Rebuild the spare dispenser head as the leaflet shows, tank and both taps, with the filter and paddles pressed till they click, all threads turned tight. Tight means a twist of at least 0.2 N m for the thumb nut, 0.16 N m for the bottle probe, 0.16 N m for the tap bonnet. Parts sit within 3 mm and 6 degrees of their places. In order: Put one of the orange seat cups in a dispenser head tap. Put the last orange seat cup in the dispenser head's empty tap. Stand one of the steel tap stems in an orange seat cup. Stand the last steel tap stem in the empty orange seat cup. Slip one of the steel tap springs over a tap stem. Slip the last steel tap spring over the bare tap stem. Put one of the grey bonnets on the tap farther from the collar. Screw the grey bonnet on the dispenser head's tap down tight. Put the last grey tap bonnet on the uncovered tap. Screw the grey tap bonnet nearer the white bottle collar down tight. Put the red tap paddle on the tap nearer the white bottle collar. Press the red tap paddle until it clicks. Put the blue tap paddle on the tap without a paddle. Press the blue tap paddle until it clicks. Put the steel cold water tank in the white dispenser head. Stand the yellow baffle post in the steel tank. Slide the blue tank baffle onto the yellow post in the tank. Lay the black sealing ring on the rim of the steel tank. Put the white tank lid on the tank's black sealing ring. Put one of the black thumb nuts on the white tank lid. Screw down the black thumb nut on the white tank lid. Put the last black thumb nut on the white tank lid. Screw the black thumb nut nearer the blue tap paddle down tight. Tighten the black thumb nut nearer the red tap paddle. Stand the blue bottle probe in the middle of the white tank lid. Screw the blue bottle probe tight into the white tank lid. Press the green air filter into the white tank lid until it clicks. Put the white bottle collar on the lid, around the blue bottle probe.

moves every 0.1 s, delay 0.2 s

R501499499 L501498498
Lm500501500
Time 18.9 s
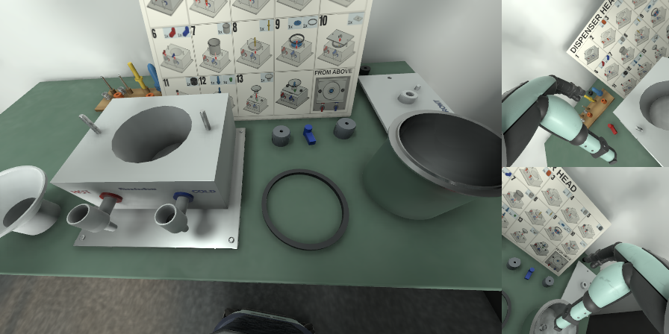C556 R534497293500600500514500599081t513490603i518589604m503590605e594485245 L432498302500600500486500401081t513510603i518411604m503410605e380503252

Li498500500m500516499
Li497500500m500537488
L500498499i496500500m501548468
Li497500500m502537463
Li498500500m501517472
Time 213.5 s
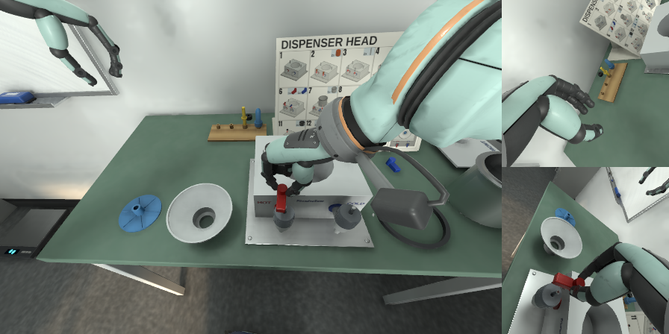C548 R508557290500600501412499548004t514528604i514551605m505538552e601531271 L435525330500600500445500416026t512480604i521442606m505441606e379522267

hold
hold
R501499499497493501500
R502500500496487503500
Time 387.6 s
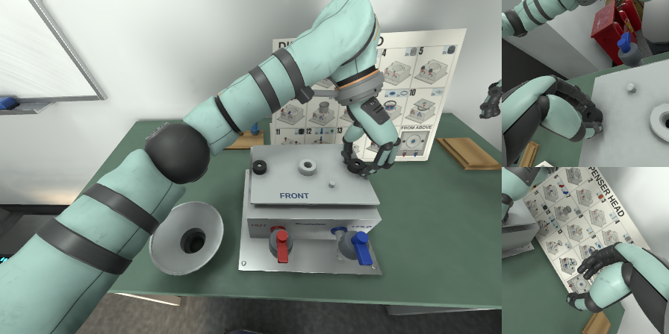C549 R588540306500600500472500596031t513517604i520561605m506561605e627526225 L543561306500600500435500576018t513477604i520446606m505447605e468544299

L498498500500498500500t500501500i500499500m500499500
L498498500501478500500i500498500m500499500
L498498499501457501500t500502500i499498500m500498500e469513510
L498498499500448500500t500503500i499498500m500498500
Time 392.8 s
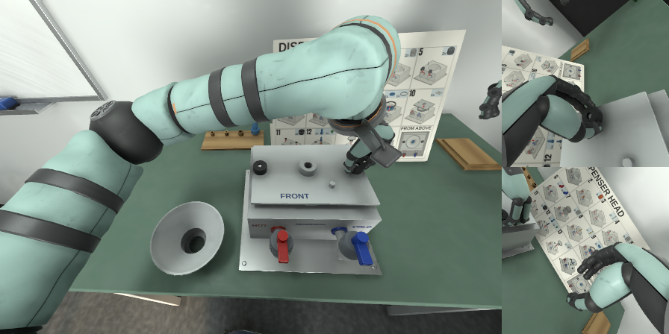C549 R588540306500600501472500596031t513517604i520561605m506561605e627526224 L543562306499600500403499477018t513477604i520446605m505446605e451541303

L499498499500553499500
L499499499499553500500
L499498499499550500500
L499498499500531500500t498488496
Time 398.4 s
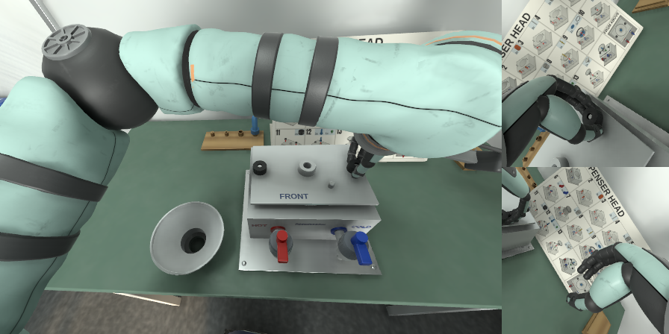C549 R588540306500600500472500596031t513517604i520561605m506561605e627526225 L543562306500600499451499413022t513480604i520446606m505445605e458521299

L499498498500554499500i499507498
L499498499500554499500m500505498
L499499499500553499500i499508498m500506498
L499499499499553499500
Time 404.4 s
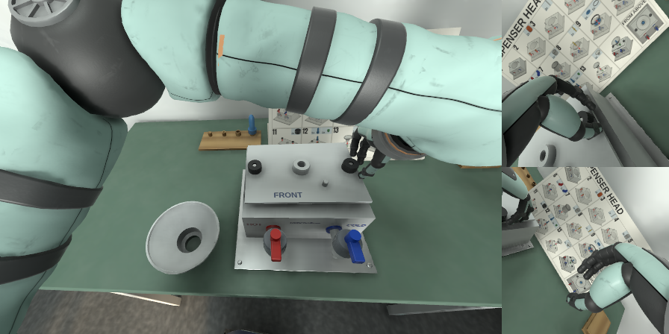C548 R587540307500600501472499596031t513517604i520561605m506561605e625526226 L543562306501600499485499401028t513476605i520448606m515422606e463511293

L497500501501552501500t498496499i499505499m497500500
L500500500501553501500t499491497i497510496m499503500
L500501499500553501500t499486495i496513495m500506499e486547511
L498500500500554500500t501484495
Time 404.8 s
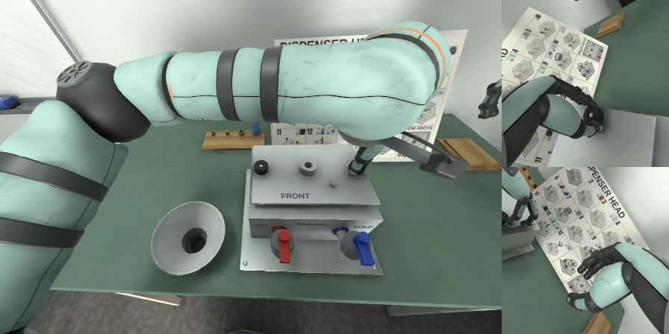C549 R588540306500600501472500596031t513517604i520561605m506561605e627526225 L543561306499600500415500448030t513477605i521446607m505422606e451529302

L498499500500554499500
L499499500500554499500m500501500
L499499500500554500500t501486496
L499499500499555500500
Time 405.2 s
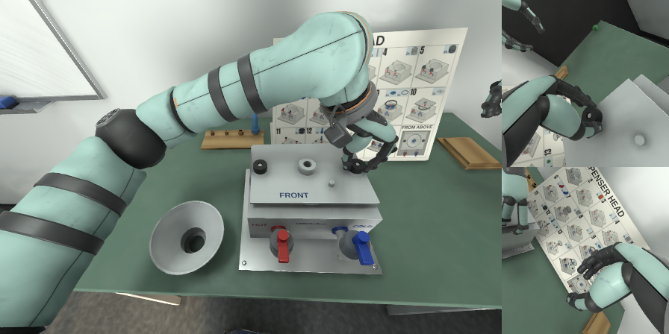C549 R588539306500600501472500596031t513517604i520561605m506561605e627526225 L543561306499600500401499516028t514476605i520444607m506426605e453542303

L499499498499551499500
L498499497500532499500
L496499496501512500500t499485495i501518495
hold
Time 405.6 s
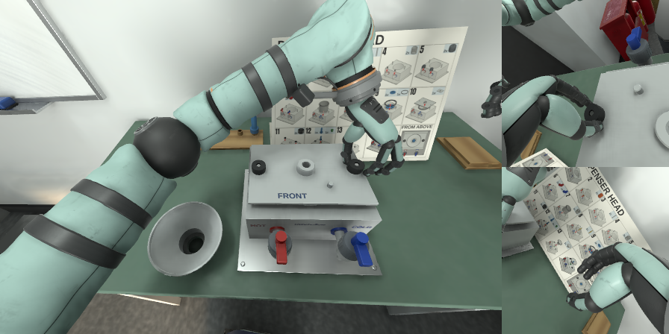C549 R588540306500600500472500596031t513517604i520561605m506561605e626525224 L543561306500600499432501573030t515476605i518440607m506427605e465541299

hold
L497498498500500500500
hold
hold
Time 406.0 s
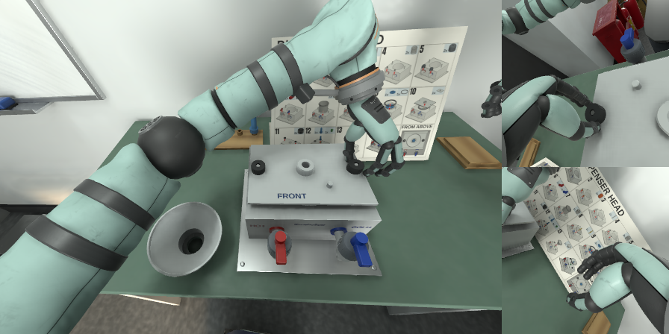C549 R588539306500600500472500596031t513517604i520561605m506561605e626525224 L544561307501600500433501574028t511474604i519440607m506427605e466541298

hold
hold
L497498498500500500500
hold
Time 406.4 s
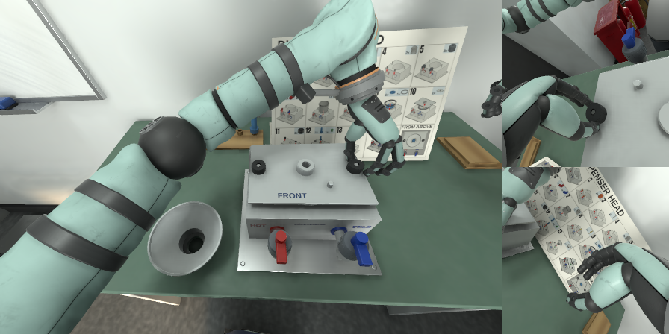C549 R588539306500600500472500596031t513517604i520561605m506561605e626525224 L544561307501600500433501574028t511474604i519440607m506427605e466541299

hold
hold
L495498496500503501500t503488497i499517496
L493499495500501501500t503494499i500512497m500504501
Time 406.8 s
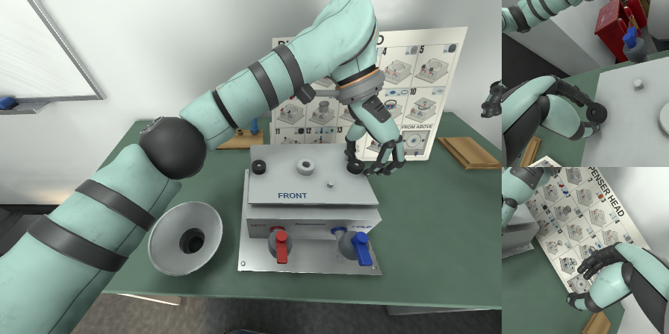C549 R588539306500600500472500596031t513517604i520561605m506561605e626525224 L544561307501600499432501574028t511474604i519440607m506427605e467541299

L493499495501481501500t502504500i501504498m500509501
L493499496501459501500t503508500i501499498m500511500
L494498497500449500500t505508500i501498498
L497498498500446499500t504507501m500505500
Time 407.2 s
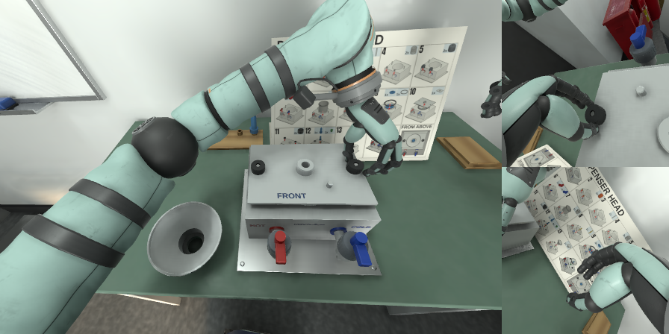C549 R588539306500600501472500596031t513517604i520561605m506561605e627525224 L543561306499600500409499541028t511479604i520440606m506436605e459543302

L500499498500446499500t501503501m500502500
L501499498500446499500t500501500e490474499
L500499498500446499500t500499500
L499499499500446499500
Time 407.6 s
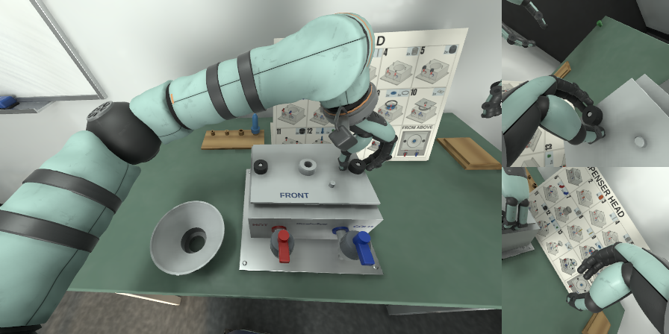C549 R588540306500600500472500596031t513517604i520561605m506561605e627526224 L543562306499600500405499470032t512484605i520439605m506439605e449534303

L498499499500446499500
L498499499501446500500t501497500i500502501m498503499
L496499501501445501500t501495500i500504501m497503499
L494498502501448501500m495503498
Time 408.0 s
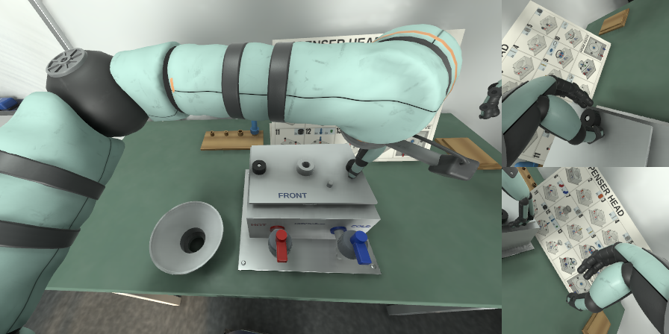C548 R588540306500600500472500596031t513517604i520561605m506561605e626526225 L544562306500600499456499410036t512483605i520439605m510428607e458516297

L491498502502467500500t500495500i500506500m492500499
L488498503502488501500t500496500i500507499m490498499
Lt501496500i500507499
L486498504501500501500t501496500i500506500m490498499
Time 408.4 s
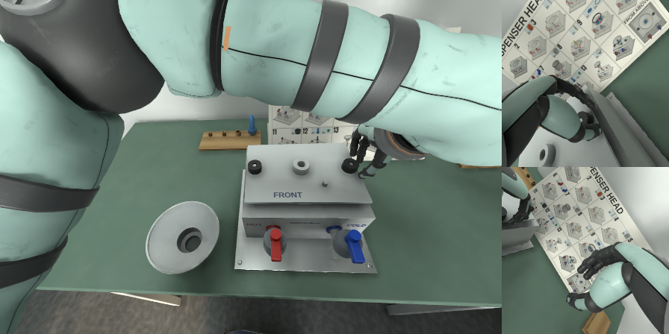C548 R587540307500600501472499596031t513517604i520561605m506561605e624526226 L544562306501600499500499400031t512478605i520445606m516424606e466507289

L486498505502515501500i500505500m490497499
L487498505502531501500t500496500i499505500
L490499503501540501500t500496500i499506500
L496500501501543501500t497499499i498506499m497500500
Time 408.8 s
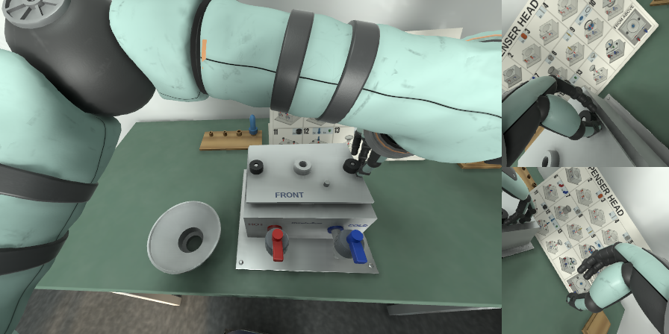C548 R587540307500600501472499596031t513517604i520561605m506561605e626526226 L543561306502600499472500404029t515477605i522449606m508420605e460512295

L499500500501544501500t498487496i497512496m499507500
L499501500501545501500t500476491i495518493m499513500
L498500500500546500500t503467485i495521490m500516498
L498500500500543499500i495520491
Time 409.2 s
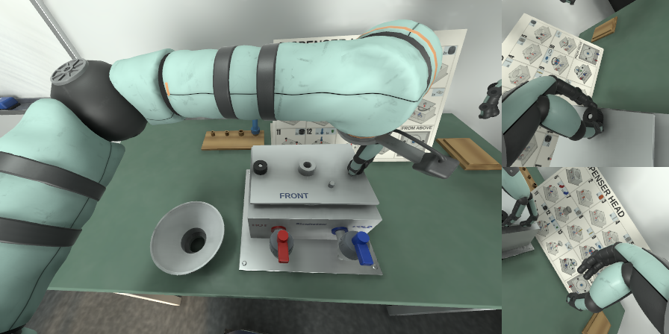C549 R588540306500600501472500596031t513517604i520561605m506561605e627526225 L543562306500600500419500442028t513477605i521448607m505426605e450527302

L498500501500527499500t505467486i495523491m500508499
L500499502t505469487m500503500
Li497526490
hold
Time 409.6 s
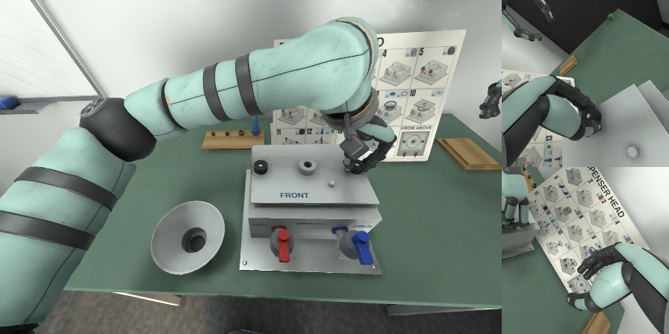C548 R588540307500600501472499596031t513517604i520561605m506561605e627526225 L543562306500600500402500480020t514475605i520446607m505438604e449536304

L499499500
hold
L500499500
hold
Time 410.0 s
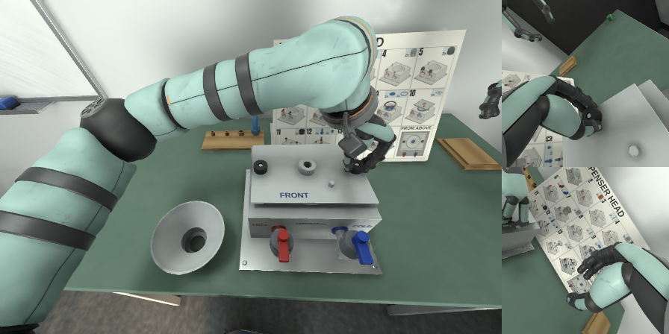C549 R588540307500600500472500596031t513517604i520561605m506561605e627526225 L543562306500600500402500479019t513475605i522447607m505439604e449536304

Lt504473489i495521492
L500499501500501500500t502488497i498509498
L501500501t500501500i500499500
L501500501500486500500t500501500i499499500m500499500
L500500500500467501500t500501500i499498500m500497500
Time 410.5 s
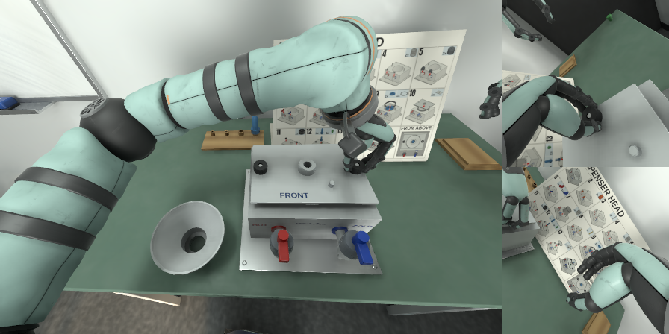C549 R588540306500600501472500596031t513517604i520561605m506561605e627526225 L543562306500600499402500480021t513476605i523447607m505439604e449536304

L499499499501457500500t500500499i499498499
L499499498501454500500t501503499i499496499m500495500
L500499498500453500500t502505499i500490498m500494501
L500499498500453500500t502500500i499498499m500500502
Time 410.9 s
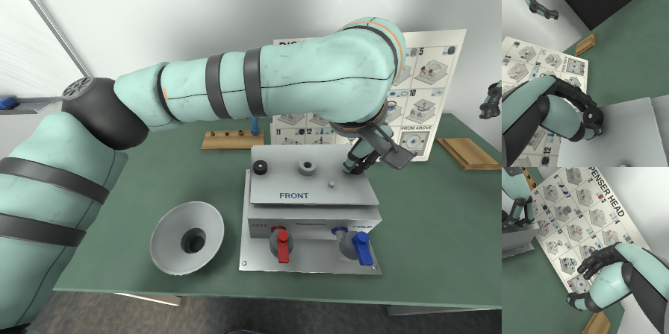C549 R588540306500600500472500596031t513517604i520561605m506561605e627526225 L543562307500600500424499435027t511479605i521444607m505436604e453522300

L499498499501453500500t501500500i499509499m500503501
L499498499501455500500t501500501i499507500
L497498499501470500500t500501500i497510499m500505500
Li496512499m500504500
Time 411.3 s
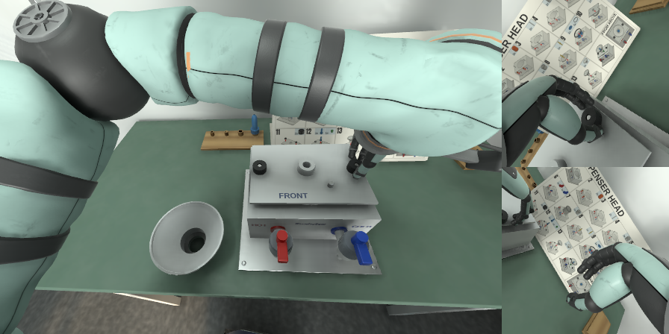C549 R588540306500600500472500596031t513517604i520561605m506561605e626526225 L544562306500600499485499401031t513481604i523440607m505435605e467507290

Lm500504501
L493499500500501501500i496513498m500504500
L494499499500515501500i496515498m500505500
L494499498500533501500m500506500
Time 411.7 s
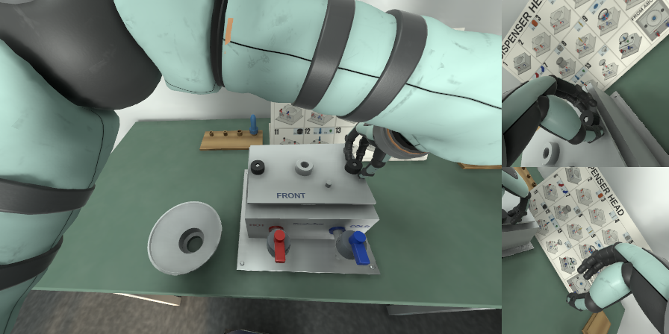C549 R587540306500600500472500596031t513517604i520561605m506561605e626526225 L544562306501600500502500400028t512482604i525444608m505439605e468505288

L495499498500543501500m500505500
L497500499500546500500m500505500e468542526
L498500499499547500500t500498500i496511497m500501499
L498499498499546500500t501486497i494516495m500506497
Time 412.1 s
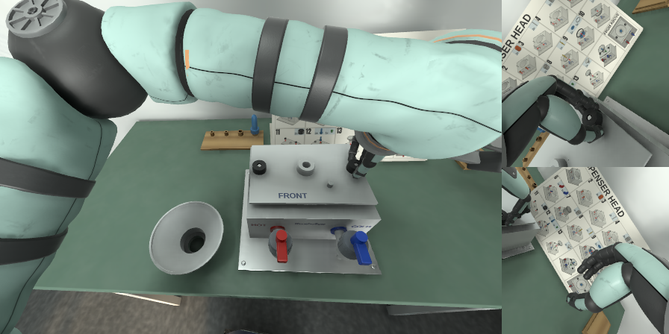C549 R588540306500600501472500596031t513517604i520561605m506561605e627526225 L543562306500600500454500411022t512482604i524450608m505445605e456518298

L498499498500546500500t502474492i493521492m499510495
L497499498500545500500t503470489i492524490m499513494
L497499499500531499500m499511495
L497499500500513499500i494526489
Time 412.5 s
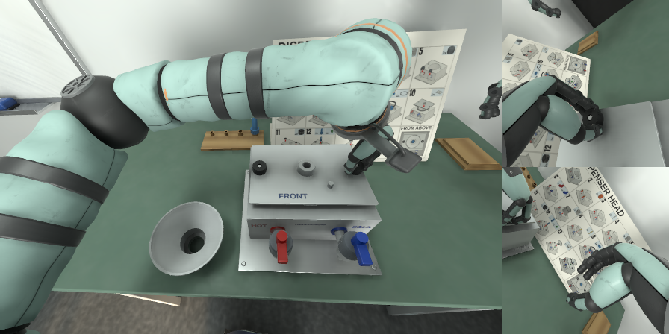C549 R588540306500600501472500596031t513517604i520561605m506561605e626526224 L543562306499600500408499461017t512479604i520450608m505448604e449533303

Li493524489
hold
L498498499500500500500
hold
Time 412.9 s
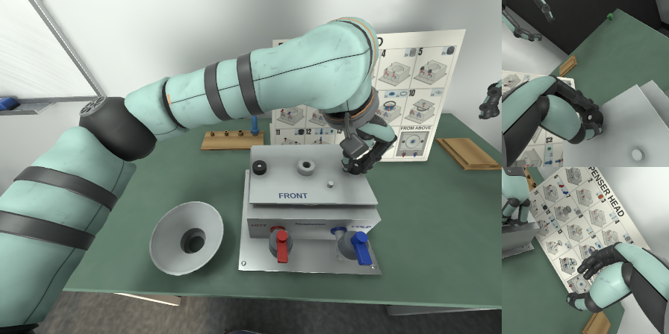C549 R588540306500600501472500596031t513517604i520561605m506561605e626526225 L543562306500600500402500479016t512479604i523451607m504449604e449535303

hold
hold
Lt503473490i493521492
L497499500500502500500t501487496i496511496m500505498
L497499500500500500500t501500500i499500500m500501500
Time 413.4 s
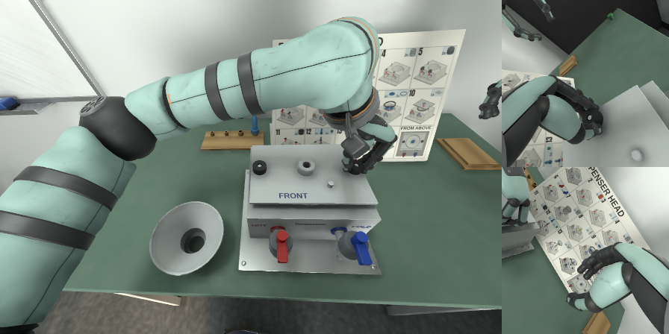C549 R588540306500600501472500596031t513517604i520561605m506561605e627526225 L544562306500600500402500479016t512479604i523451607m504449604e449535303

L497499500500483500500t500501500i500498500m500499500
L496499500500464500500t500501500m500498500
L497499500501455500500t500502500i500495501m500498500
L498499500501453500500t500503500i500496500m500498500
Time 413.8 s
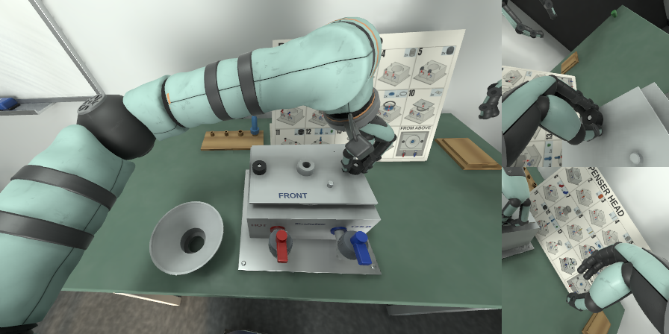C549 R588540306500600500472500596031t513517604i520561605m506561605e627526225 L543562306500600499408499461020t511481604i523449608m504447605e449529302

L498499500500453500500t501506500i499489498m500492500
L498498499500453500500t501496500i499499498m501501500
L499498499501453500500t501493501i497513498m501504501
L499498500501457501500t501493500i497511498m501504500
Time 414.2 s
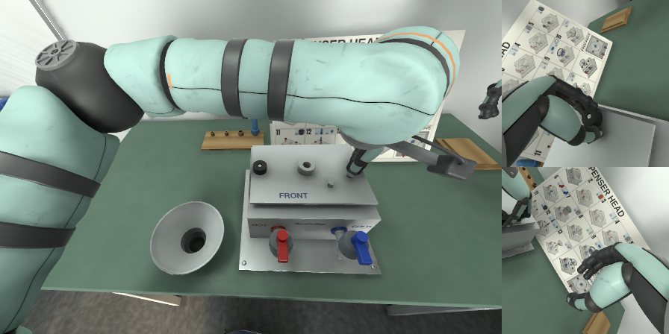C549 R588540307500600500472500596031t513517604i520561605m506561605e627526225 L543562306500600499463499407030t512484604i523441607m504441605e460513295

L497498500501474500500t500494500i496513498m501504500
Lt501494499i495513497m500503499
L494499499500499500500t503482495i493518495m500509497
L494499499500504501500t504472489i492523492m499514494
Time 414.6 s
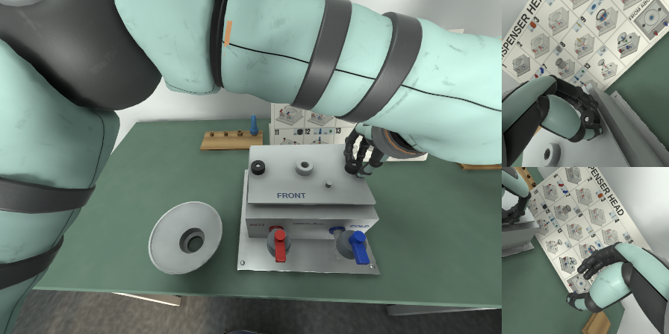C548 R588540307500600500472500596031t513517604i520561605m506561605e625526225 L543562307501600500503500400021t511479605i525446607m505444606e468505288

L495499499500520501500t504469487i491524491m499516493
L495499499499536500500t503469486m499516492
L495499500499544500500i493511496m499518492
L495499501500546500500i494518492m500516493
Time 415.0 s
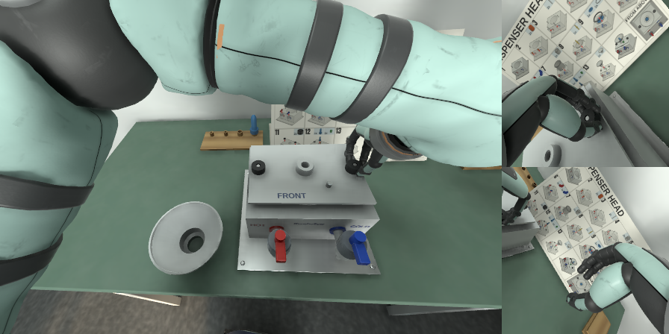C548 R588540306500600501472499596031t513517604i520561605m506561605e626526225 L543562306500600500482500402012t516475604i523455606m505445605e462510293

L495499501500546500500t499473488m501515493
L495499501500546500500i494521490
L495499501499547500500e485544512
L495499502499544499500e493539508
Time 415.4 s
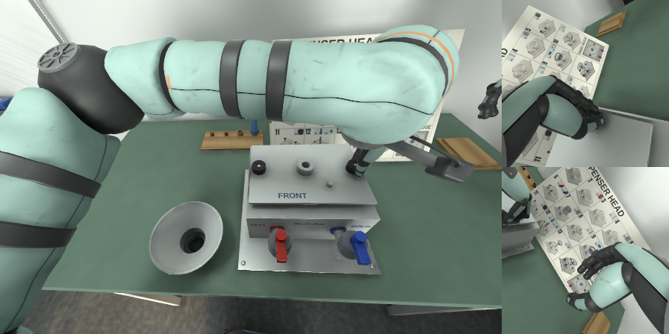C549 R588540306500600501472499596031t513517604i520561605m506561605e626526225 L543562306499600500424500435009t522472603i521452607m504447605e450525302

L496498503500527499500t493475489
L496498502
L496498502500502499500
Lt490476489
